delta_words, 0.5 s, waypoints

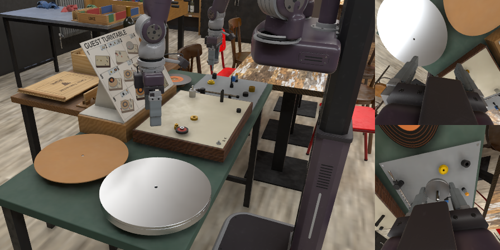R 137 479 1625, 0 100 2, 38 -2 93, 57. L -85 396 840, 0 100 1, -23 -1 97, 94. Base. Camera 608, 1 46 89, 100 -2 0

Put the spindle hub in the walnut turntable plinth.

R left 24 up 31 near 119 tipnear 1 close 10 L right 0 B500500500
